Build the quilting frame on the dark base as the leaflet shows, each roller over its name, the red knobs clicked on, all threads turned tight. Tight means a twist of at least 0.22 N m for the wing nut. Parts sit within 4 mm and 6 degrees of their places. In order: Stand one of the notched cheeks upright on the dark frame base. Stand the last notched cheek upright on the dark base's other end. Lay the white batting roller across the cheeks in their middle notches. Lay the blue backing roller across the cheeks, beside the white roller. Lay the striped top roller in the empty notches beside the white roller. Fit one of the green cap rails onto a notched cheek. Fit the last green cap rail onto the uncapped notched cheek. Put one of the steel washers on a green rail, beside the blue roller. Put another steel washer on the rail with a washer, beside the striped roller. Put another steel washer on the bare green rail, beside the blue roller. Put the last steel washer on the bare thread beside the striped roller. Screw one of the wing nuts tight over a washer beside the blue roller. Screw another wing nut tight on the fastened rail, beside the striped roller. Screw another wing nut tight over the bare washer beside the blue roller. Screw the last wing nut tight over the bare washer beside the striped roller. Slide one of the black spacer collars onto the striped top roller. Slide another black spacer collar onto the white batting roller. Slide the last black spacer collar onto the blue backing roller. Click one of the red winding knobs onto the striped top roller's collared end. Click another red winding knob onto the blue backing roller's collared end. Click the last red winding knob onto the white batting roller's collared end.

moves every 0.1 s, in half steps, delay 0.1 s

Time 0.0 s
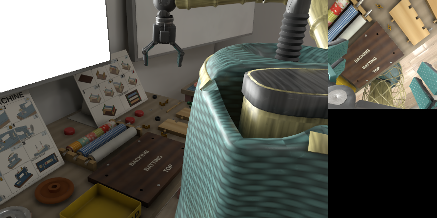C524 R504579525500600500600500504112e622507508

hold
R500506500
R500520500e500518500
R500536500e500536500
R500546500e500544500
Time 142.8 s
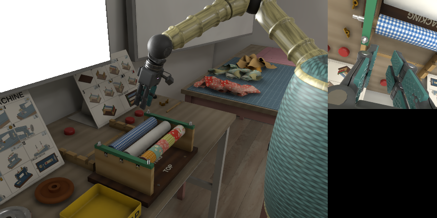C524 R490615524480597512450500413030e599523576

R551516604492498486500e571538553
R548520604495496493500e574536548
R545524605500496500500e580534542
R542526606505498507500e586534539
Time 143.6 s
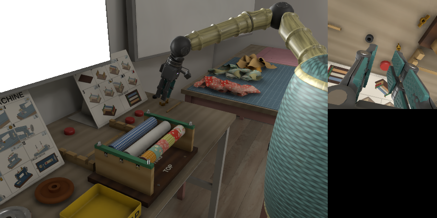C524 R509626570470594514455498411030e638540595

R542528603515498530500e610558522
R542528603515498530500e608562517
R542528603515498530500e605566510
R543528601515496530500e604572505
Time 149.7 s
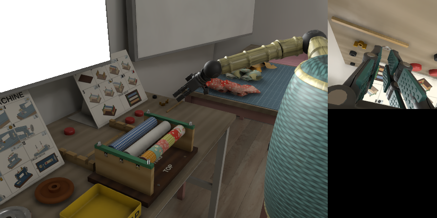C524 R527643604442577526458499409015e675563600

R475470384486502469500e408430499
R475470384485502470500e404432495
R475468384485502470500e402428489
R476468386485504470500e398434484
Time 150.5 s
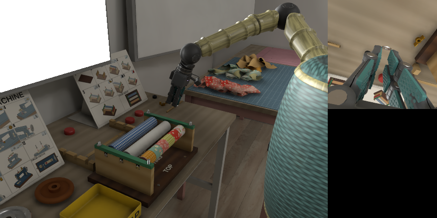C524 R517628555480597510453499412015e634535593

R473464387494502487500e413456466
R472468386495504493500e420458463
R472472386499504497500e420458458
R473478384504502505500e423458453
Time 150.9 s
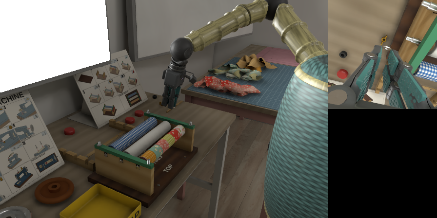C524 R511621530486599509451501413015e616525584

R471482383506502513500e426454448
R472488386511504520500e425448438
R470492385514504527500e423444425
R470494385517504531500e417444412
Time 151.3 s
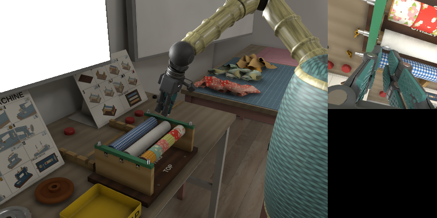C524 R505618505473595518448501414015e599513570

R471494388519502532500e412448400
R472494386520502533500e407454390
R470494385519504532500e407462378
R469494387519504532500e407468369
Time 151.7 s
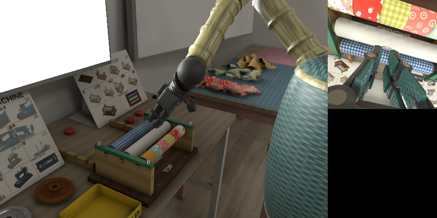C524 R498617480452582533446502416015e579503545

R469492387519502532500e412474361
R471492388518502529500e420482356
R471494391516502528500e428492354
R475494404514502524500e443496367
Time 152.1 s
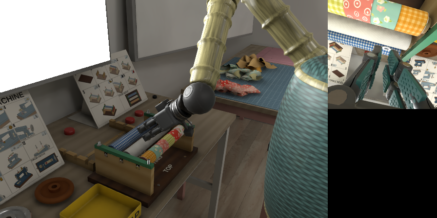C524 R492615455437564544444501417015e561499513

R479496421511502520500e458502390
R487508451508502514500e467510425
R493518477505500507500
R498514492
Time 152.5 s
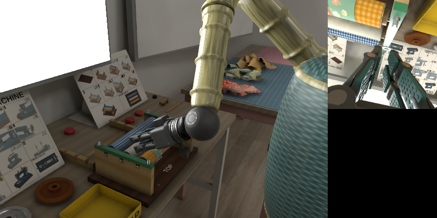C524 R488616443431554549442500418015e554500497

hold
hold
hold
hold
hold
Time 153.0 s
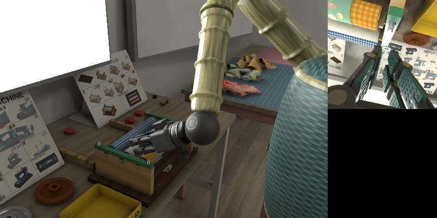C524 R488617442431553549443500418015e553500495

R502500501
hold
hold
hold
R516502493
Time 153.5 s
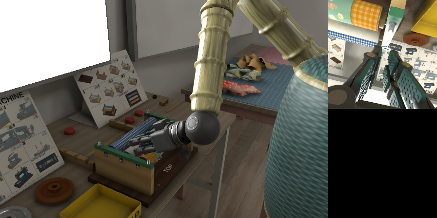C524 R488617443431553548443500418015e553500495

R532504484
R537504480e497498485
R532504481e495502488
R517502491
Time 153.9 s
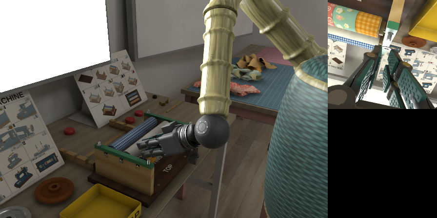C524 R496618439430553548443500418015e553500491

R504500498
hold
R500500500
hold
R500504500
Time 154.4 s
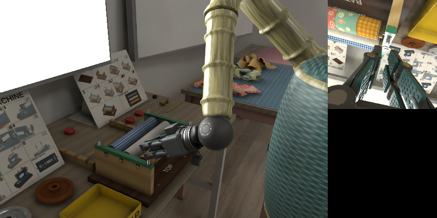C524 R496618438431553549443500418015e553500491

R499508502
R499508502
R499506502
R499506502
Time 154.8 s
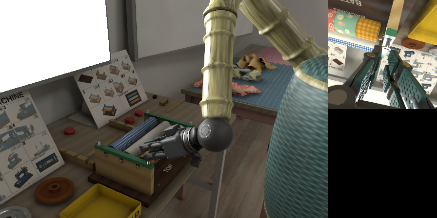C524 R496620439431553549443500418015e552501491

R497506501
R498506499
R500508500
R502508501
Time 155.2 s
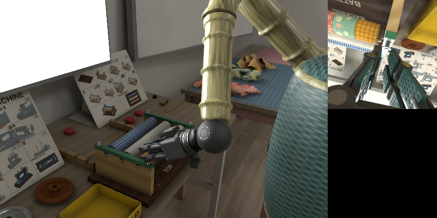C524 R496621439431553549443500418015e551501490

R502508501
R500508500
R500508500
R500506500
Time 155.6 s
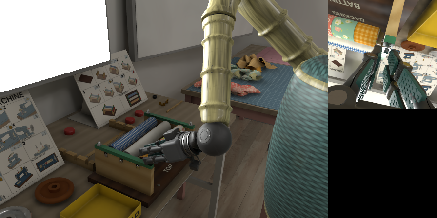C524 R496623439431553549443500418015e550502489

hold
hold
hold
R500500500500500500511
hold
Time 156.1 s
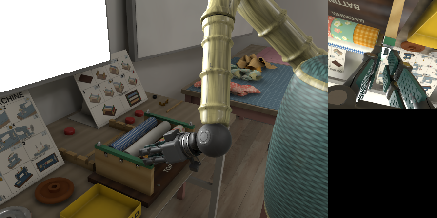C524 R496623439431553549443500418015e550502489

hold
hold
R500488500e504498509
R500472500e513488517
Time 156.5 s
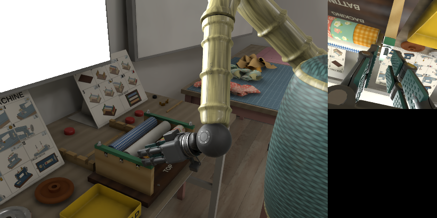C524 R496623439431553549443500418026e550502490

R494462515497498494500e527480546
R483462537491494483500e538482589
R472470564486492476500e546492624
R466482589485490470500e552506646
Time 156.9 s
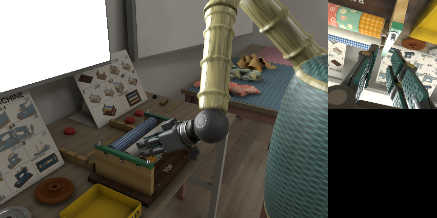C524 R493616445434561544445501416026e558499507

R464492602485490470500e556518646
R464496609487490471500e557526637
R468502611487490474500e554532622
R469504612489492475500e551538611
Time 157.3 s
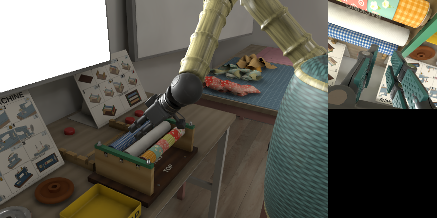C524 R485614467447578532452504412026e570504538

R472510611489492475500e547546602
R474514612487492474500e544550595
R478518612487490474509e538556585
R481522612488490472500e532560576
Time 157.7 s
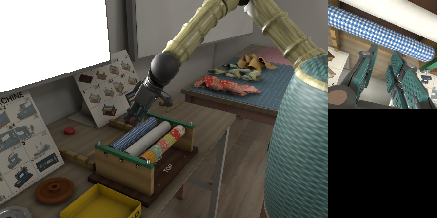C524 R479617492462590521458504409026e579515559

R482526610487490471507e523564567
R482528610487490471500e519566559
R487532610488490472500e513566549
R494534610488490472500e508564542
